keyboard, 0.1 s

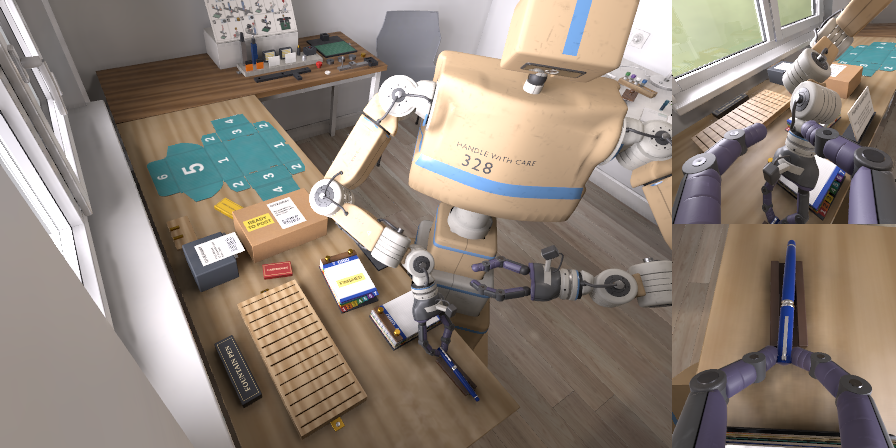R 316 895 446, 33 77 -55, -85 -1 -52, 7, tips 0 -12 145, 0 11 146. L 342 651 489, -92 28 28, 32 10 94, 30, tips 0 24 146, 0 -23 147. Base. Camera 914, 5 72 69, 100 -7 0

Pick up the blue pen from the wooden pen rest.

R> r5 x7
